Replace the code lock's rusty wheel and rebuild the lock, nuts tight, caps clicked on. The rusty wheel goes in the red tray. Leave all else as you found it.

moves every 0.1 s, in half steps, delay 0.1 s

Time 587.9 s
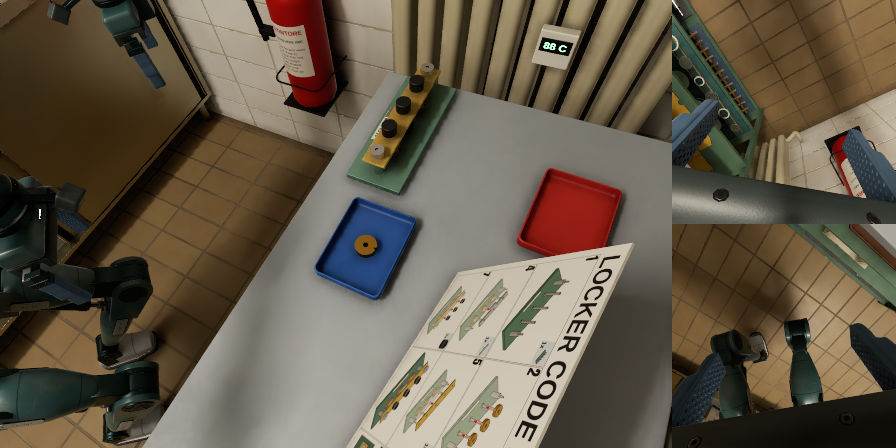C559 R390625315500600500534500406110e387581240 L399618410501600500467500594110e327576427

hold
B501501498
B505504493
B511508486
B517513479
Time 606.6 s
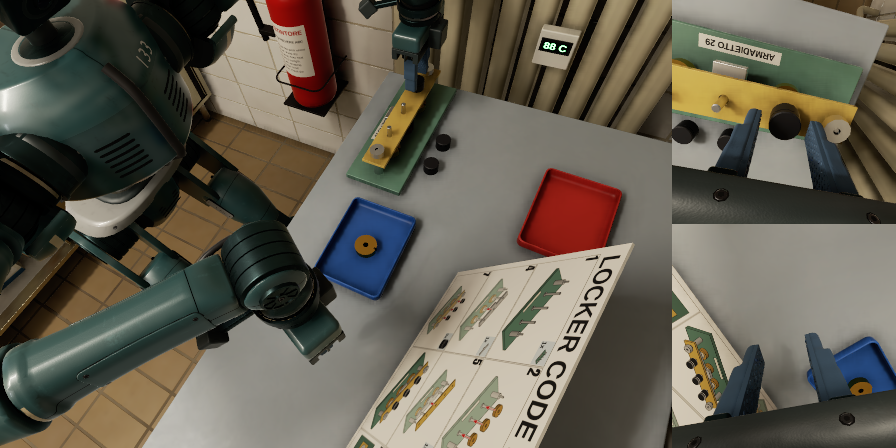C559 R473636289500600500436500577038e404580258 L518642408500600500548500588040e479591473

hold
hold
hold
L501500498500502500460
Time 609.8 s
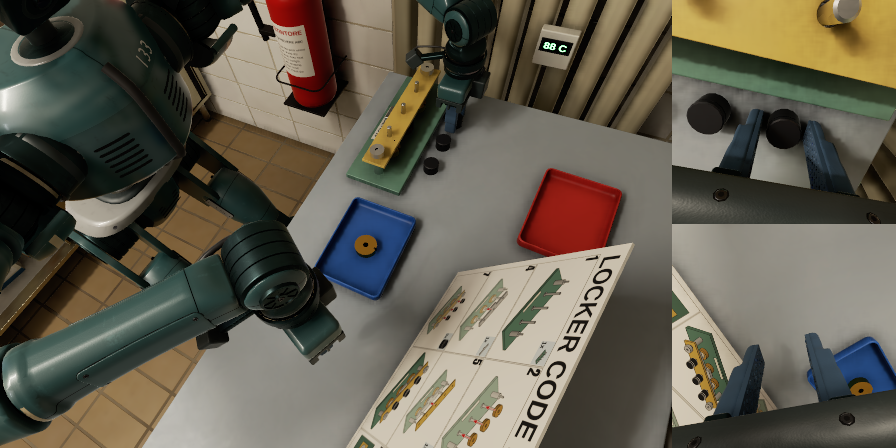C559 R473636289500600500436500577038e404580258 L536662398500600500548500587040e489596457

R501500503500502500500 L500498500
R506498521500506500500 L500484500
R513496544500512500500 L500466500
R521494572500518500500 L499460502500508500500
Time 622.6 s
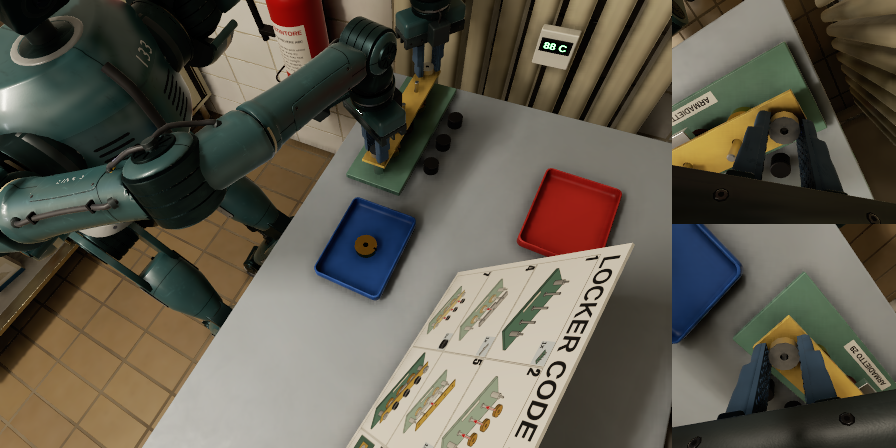C559 R496648371500600500431500573025e444587317 L524646419501600499586499552025e476596478

R502500501500398500500 L497500501501396503500
R502500501501398498500 L497500501501396504500
R502500501501398498500 L498500499501396504500e501492498
R502500501501398498500 L498500499501396503500
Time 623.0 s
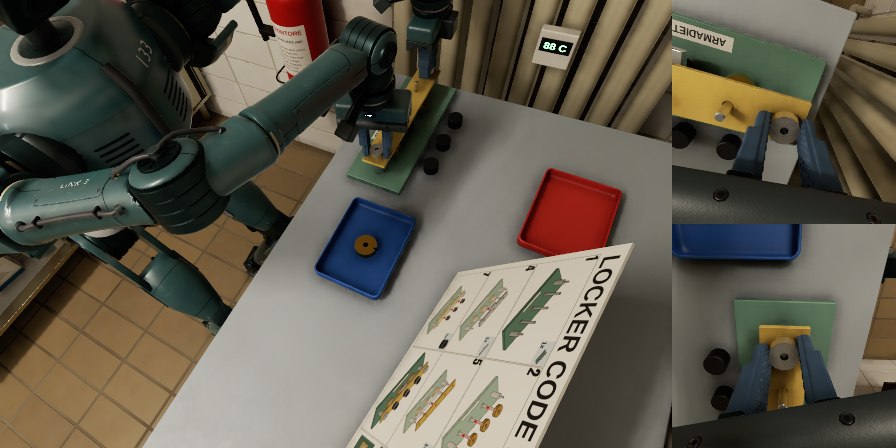C559 R496648371500600500401500515025e444588317 L524646419501600500534500594025e476596477

R502500501500396500500 L496500499501396503500
R502500501500396500500 L496500499501394503500
R500502500500398500500 L496500499501396503500
R500502500500398500500 L496500499501396503500
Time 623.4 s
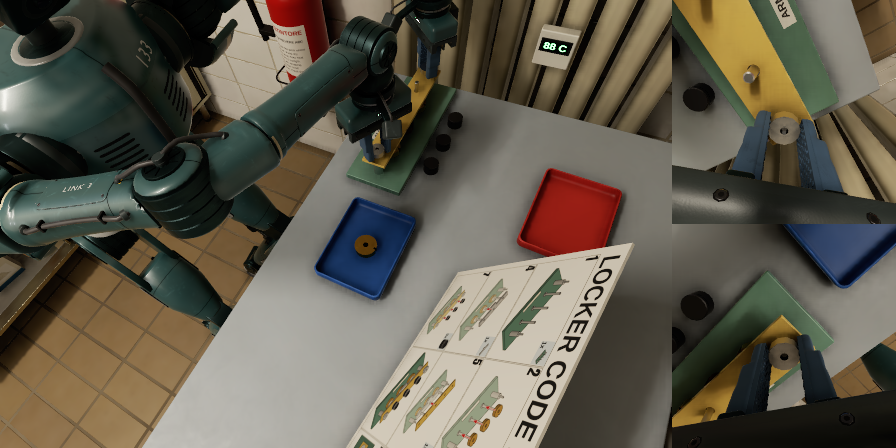C559 R497648371500600500425500434025e445591317 L524646419501600500449501586025e476596477

R500502500500398500500 L496500499501396503500e501494498
R500502500500396500500 L496500499501396503500
R500502500500396500500 L498500499501396503500
R500502500500396500500 L498500499501396503500
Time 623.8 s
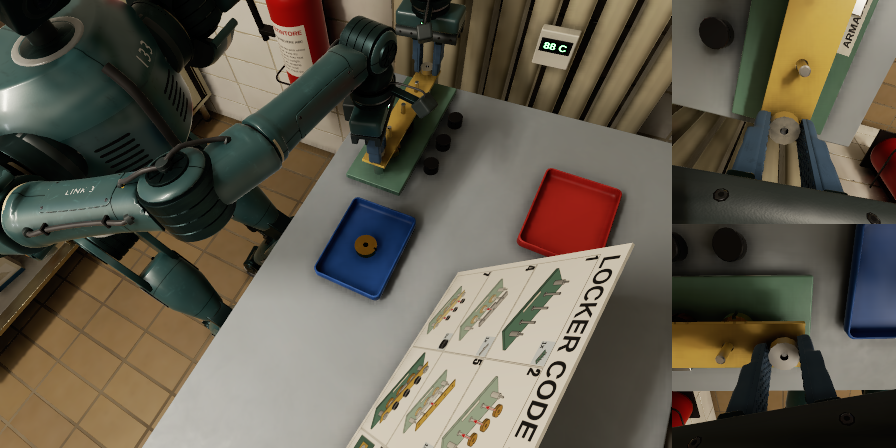C559 R497648372500600500492500400025e445592317 L524646419501600500403501525025e476595478

R500502500500398500500 L498500499501396503500
R498502499500404500500 L499500497501402503500e504494495
R499502497500440500500 L499500497501438503500
R499502497500478500500
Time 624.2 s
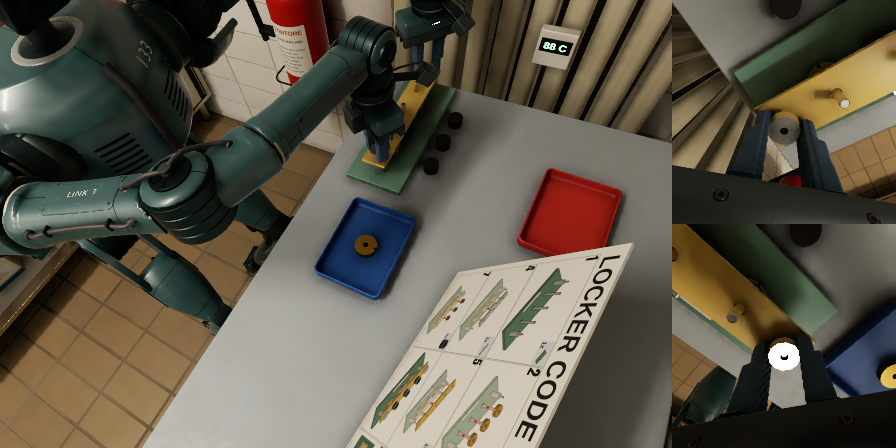C559 R497648372500600500551500414025e445593316 L524646419501600500407501464025e476595478

hold
L499500497499500502500
hold
R500500500500500500500
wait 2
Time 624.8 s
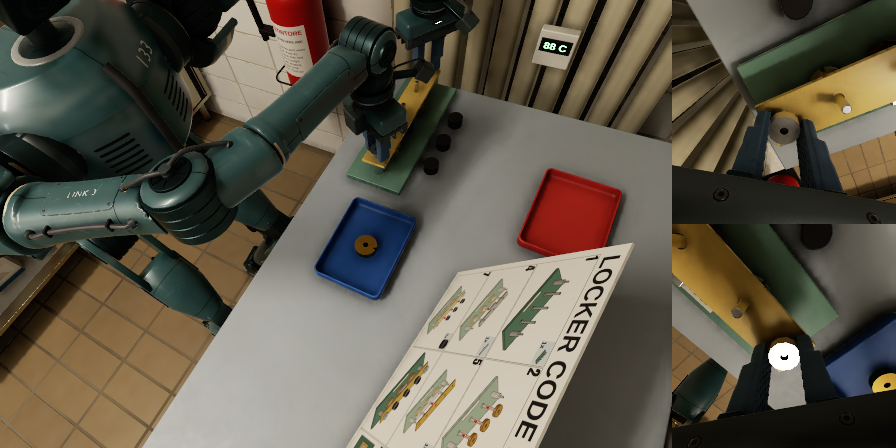C559 R497648372500600500555500417025e445593316 L524646419501600500408501460025e476595477

hold
R501500498500514500511 L499500497499514502511
R499502497500532500500 L499500497499532502500
R499502497500564500500 L500500500499564502500
R500500500500592500500 L500500500497594501500
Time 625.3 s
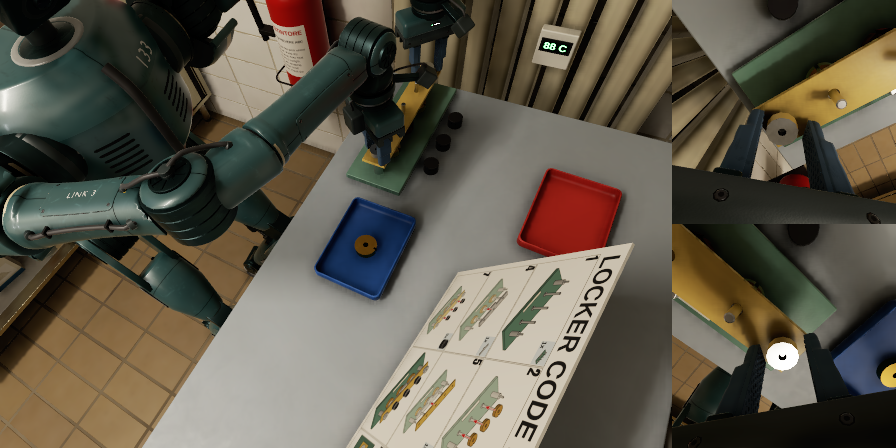C559 R496648371500600500540500408036e445593316 L524646419500600500403500476036e476595477

R500500500500604500500 L500500500498606499500
R499500502500606500500 L502500501498608499500e501494498
R499500502502608501500 L499500502500610500500
R500500500502608501500 L500498500498610499500
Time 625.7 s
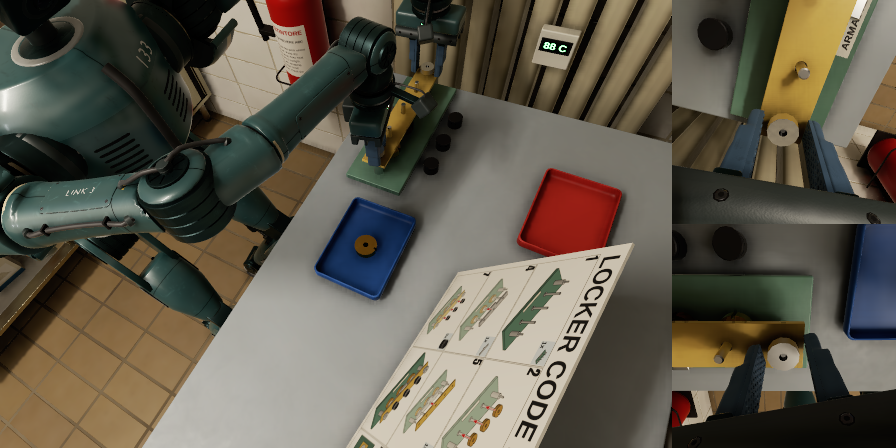C559 R496648372500600500464500407036e445592316 L524646419500600500415500552036e476595477

R501500498500608500500 L500500500498610499500
R500500500500610500500 L500502500500610500500
R499500502500608500500 L500500500500608500500
R500498500500608500500 L500500500500610500500e500498500
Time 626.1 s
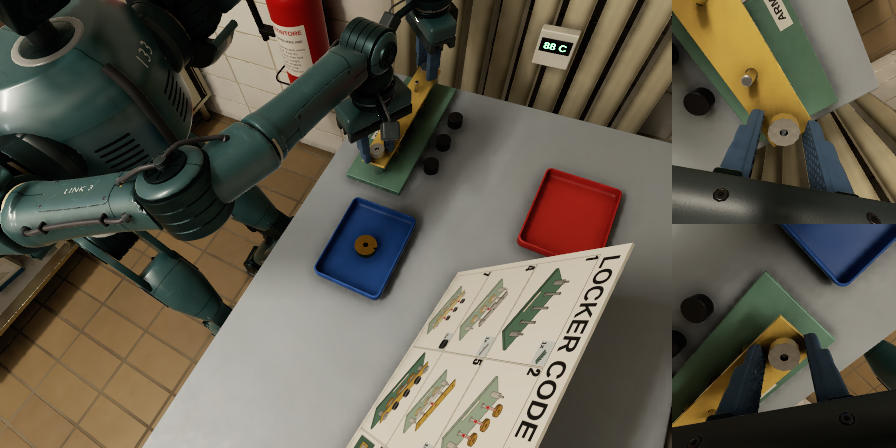C559 R496648371500600500408500462036e445591317 L524646419500600500480500598036e476596477

R500498500500608500500 L500500500498610499500
R500500500500608500500 L500500500498610499500
R500502500500606500500 L500500500500608500500
R500500500500606500500 L500500500500610500500e501494498
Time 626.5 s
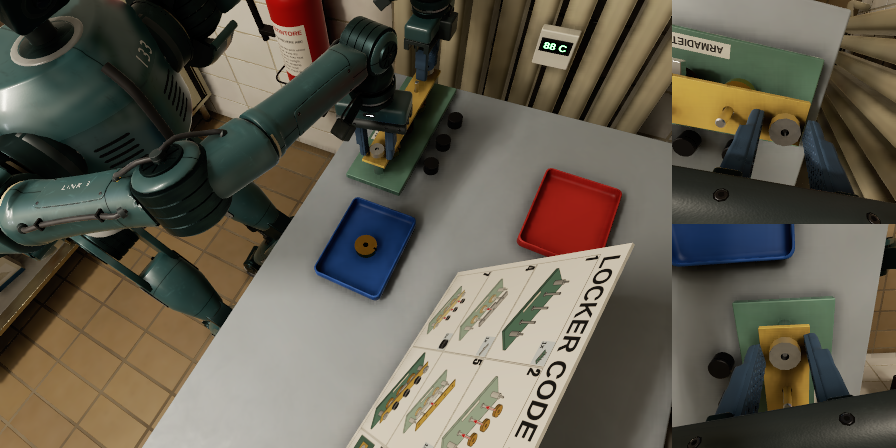C559 R496648371500600500413500549036e444589317 L524646419500600500566500575036e476596477

R500500500501608498500 L500500500498610499500
R500500500501608498500 L500500500498608499500
R500500500500608500500 L500500500500608500500
R500500500500606500500 L500500500500610500500
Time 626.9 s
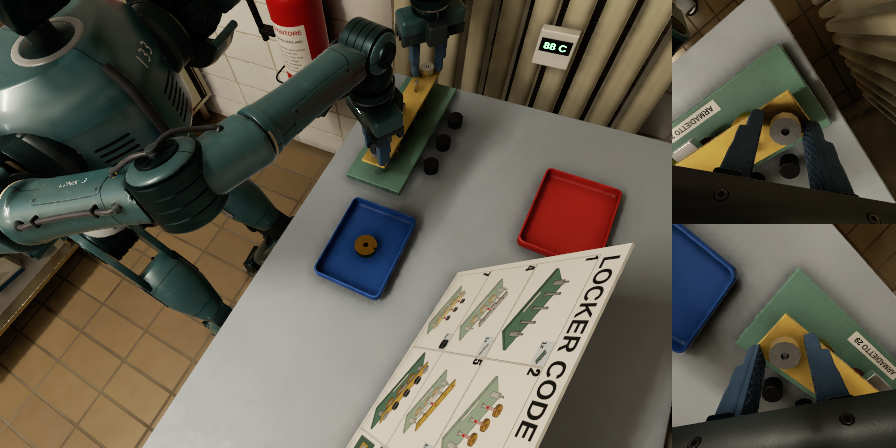C559 R496648371500600500466500594036e444588317 L524646419500600500599500513036e476596477

R500500500500608500500 L500500500498610499500
R500498500500608500500e496482507 L500500500498608499500e500496500
R500500500500608500500 L500500500500610500500
R500500500500608500500 L500500500500610500500
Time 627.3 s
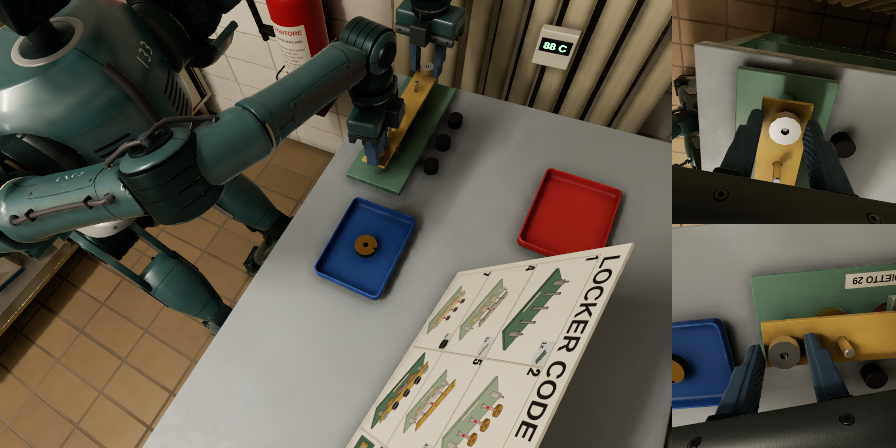C559 R496648371500600500553500585036e443584319 L524646419500600500570500429036e476596477

R500500500502606501500 L500500500498608499500
R502500501500608500500 L500500500498610499500
R500498500500608500500 L500500500498610499500e500498500
R500500500500606500500 L500500500498608499500
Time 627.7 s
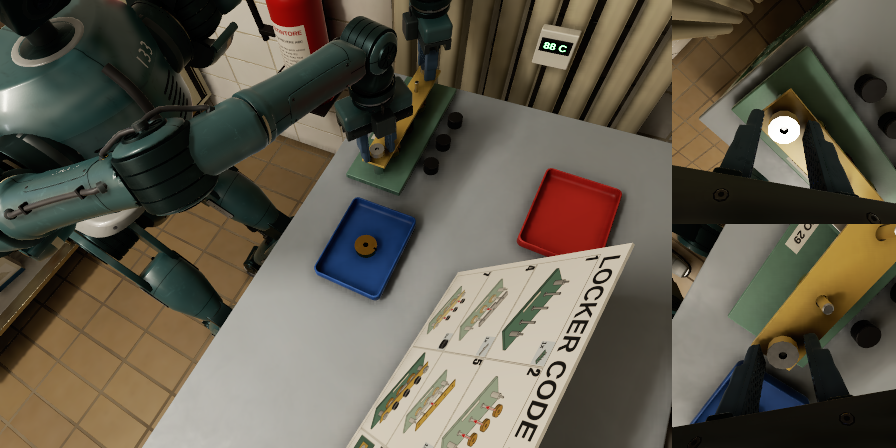C559 R497648371500600500595500530036e443582319 L523646419500600500506500400036e476597477

R500500500500608500500 L500500500498610499500
R499500502500600500500 L500502500500602500500
R500500500500564500500 L500500500500564500500
hold
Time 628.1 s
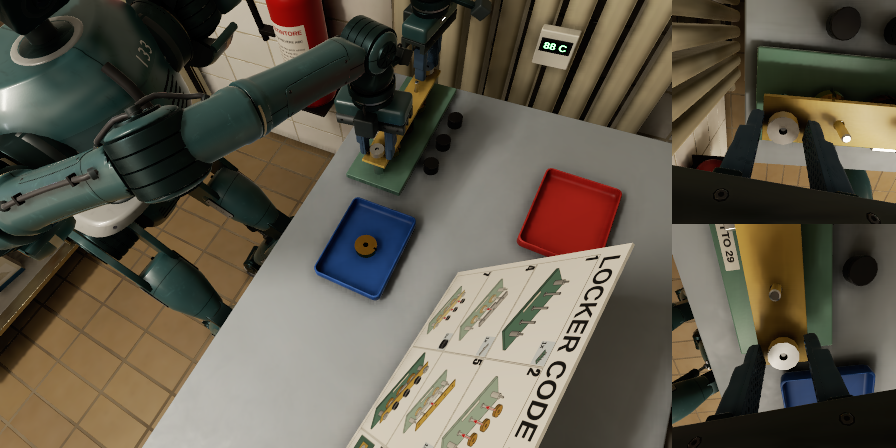C559 R497648371500600500589500455036e442579321 L524646419500600500434500425036e476597477

L500500500500504500500
hold
hold
R500500500500500500464 L500500500500498500464
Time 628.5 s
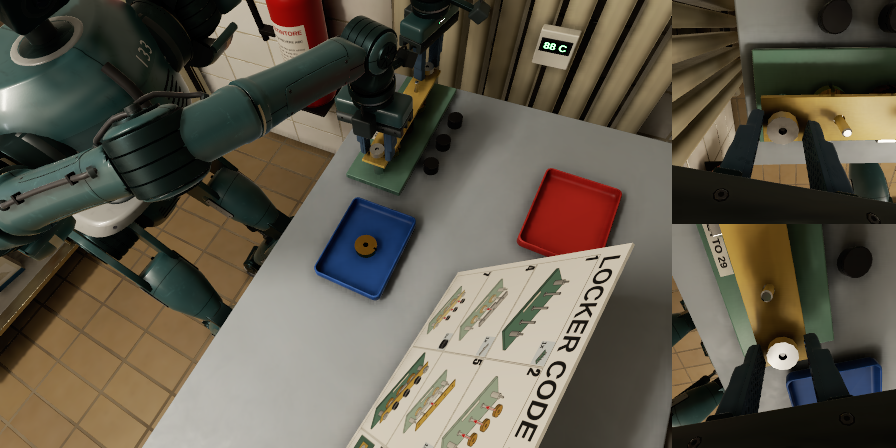C559 R497648371500600500589500454036e442579321 L523646419500600500432500426036e476597477

hold
L500500500500500500500
hold
hold
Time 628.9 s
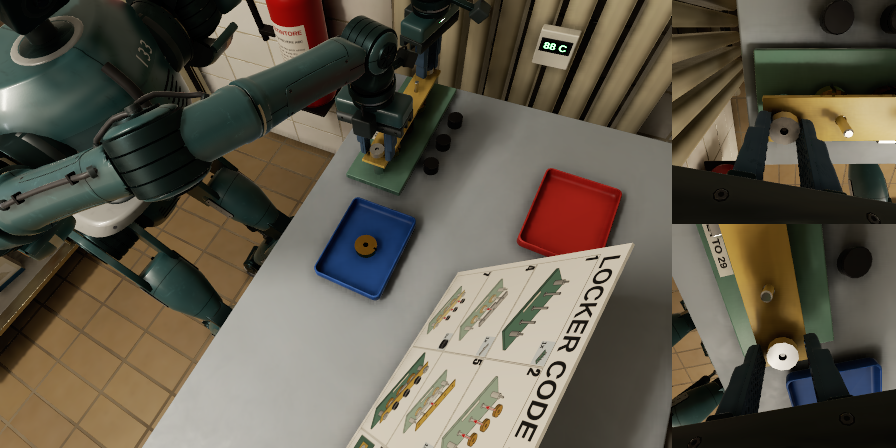C559 R497648371500600500589500454036e442579321 L524646419500600500433500426024e476597477

hold
hold
hold
R500498500500494500500 L499500497500494500500
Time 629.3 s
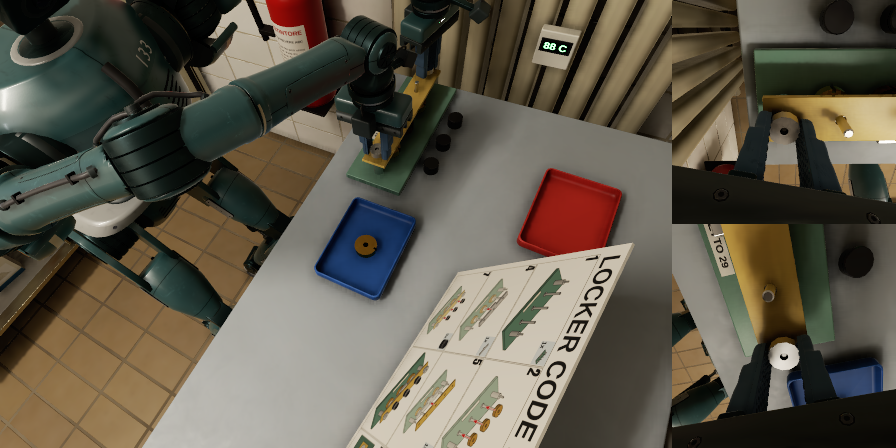C559 R496648372500600500589500454024e442579321 L524646419500600500433500426023e476597477

R501498498500458500500 L499500497500458500500e501494498
R501498498500418500500 L499498497500418500500
R501500498500400500500 L501498498502398501500
R501500498500398500500 L501500498502396501500
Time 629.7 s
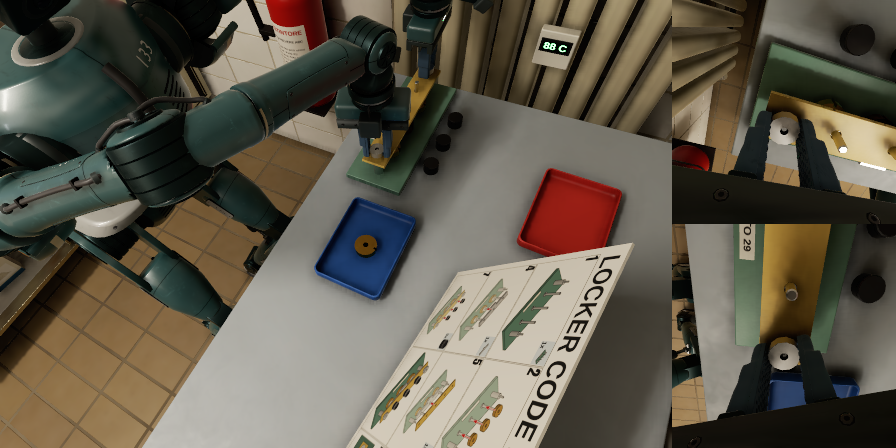C559 R496648372500600500600500493024e442580321 L524646419500600500468500405023e476597477

R501500498500398500500 L500500500502396501500e501492498
R501500498500398500500 L500498500502396501500
R501500498500396500500 L500500500502394501500
R503500499500396500500 L500500500502394501500
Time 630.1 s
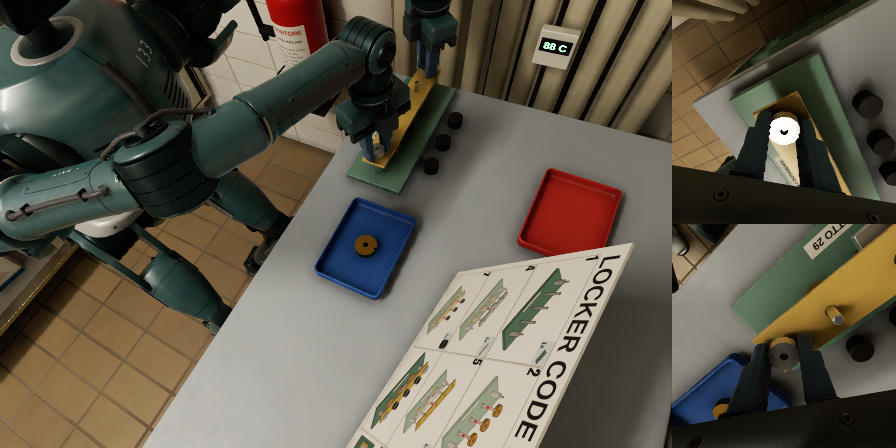C559 R496648372500600500577500564024e443583319 L524646419500600499544499410023e476596477

R503500499500398500500 L500500500504396501500
R503500499500398500500 L500500500503396503500
R503500499500398500500 L500500500501396503500e501492498
R503500499500398500500 L500500500501396503500
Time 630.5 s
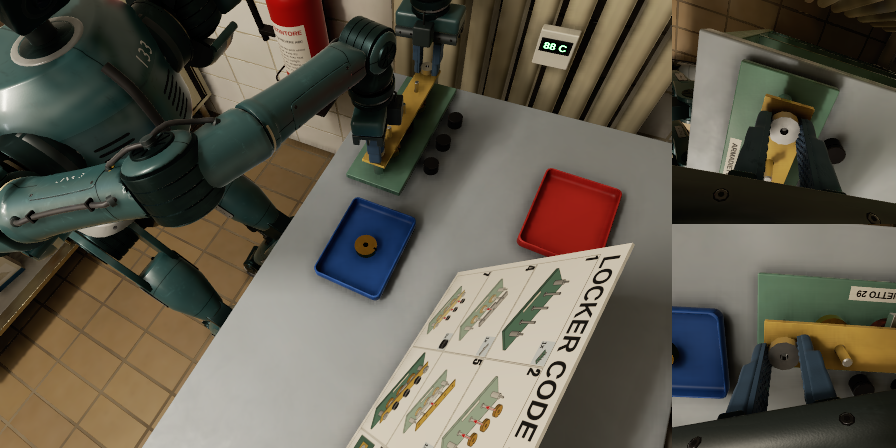C559 R496648372500600500510500599024e444586318 L524646419501600500594499467023e476597477

R503500499500398500500 L498500499501396503500
R503500499500398500500 L497500501501396503500
R503500499500396500500 L497500501501396503500
R503500499500398500500 L497500501501396503500
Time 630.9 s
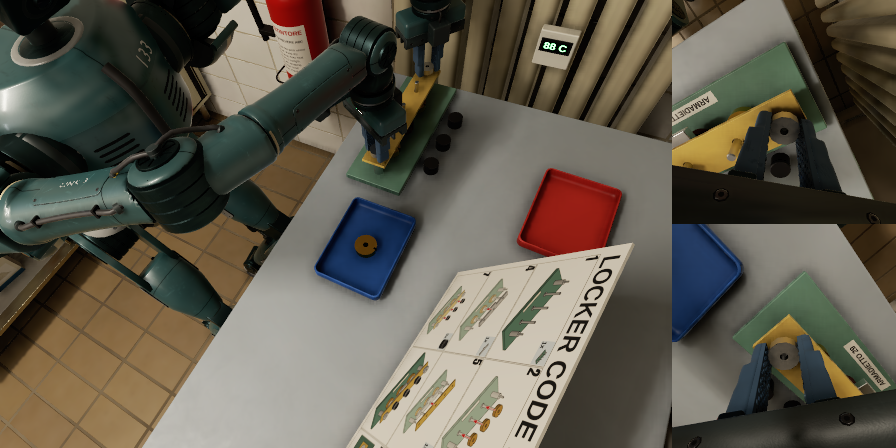C559 R496648371500600500438500579024e444588317 L524646419501600500590499543023e476596478

R503500499500398500500 L497500501501396503500e501492498
R503500499500398500500 L497500501501396503500
R502500501500396500500 L497500501501394504500
R502500501500398500500 L496500499501396504500
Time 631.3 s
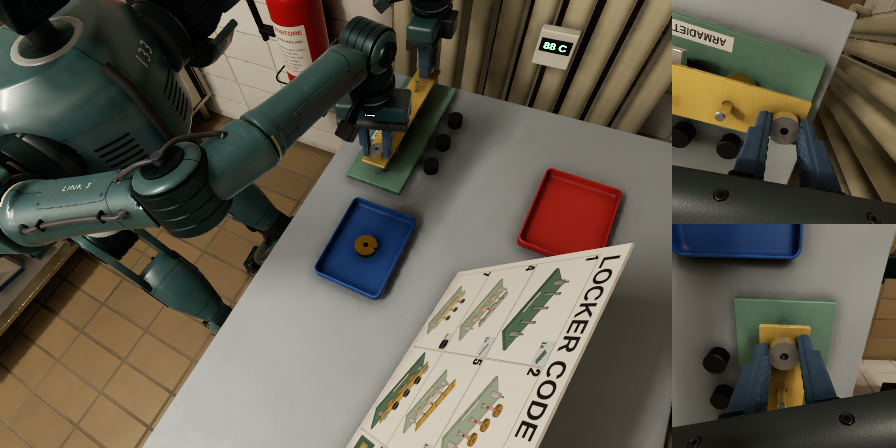C559 R496648371500600500401500514024e444590317 L524646419501600500534500594023e476596478

R500500500500396500500 L496500499501396503500
R500500500500396500500 L496500499501396503500
R500500500500396500500 L496500499501396503500e501494498
R500500500500396500500 L496500499501394503500
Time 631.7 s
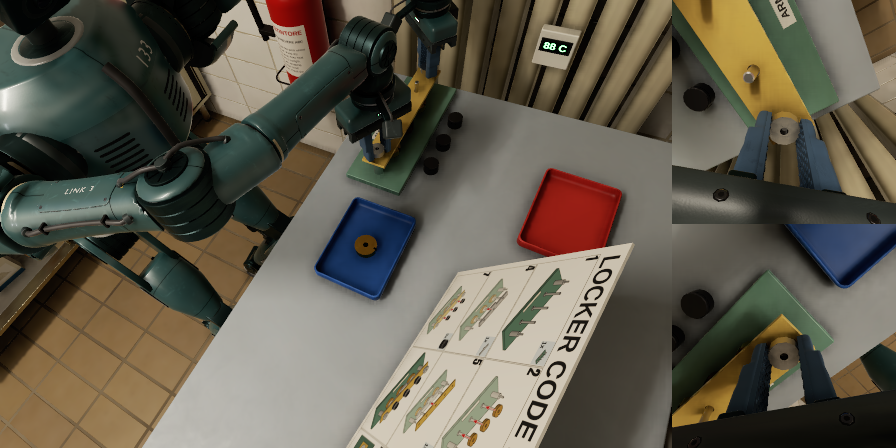C559 R496648371500600500420500440024e445591316 L524646419501600500457501590023e476596477

R500500500500398500500 L496500499501396503500
R500500500500398500500 L496500499501396503500
R500500500500398500500 L496500499501396503500e501494498
R501500498500396500500 L498500499501396503500
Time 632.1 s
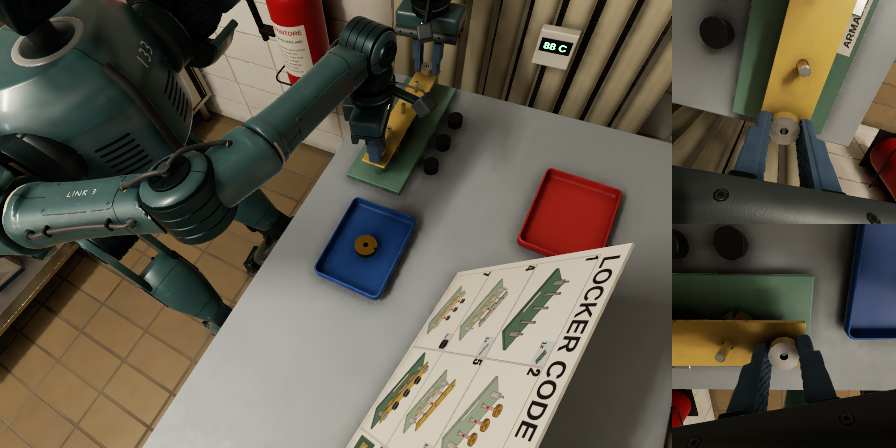C559 R496648372500600500484500401024e445593316 L524646419501600500406501534023e476596478

R501500498500398500500 L499500497501398503500
R501500498500404500500 L499500497501402503500
R501500498500440500500 L499500497499440502500
L499500497499478502500
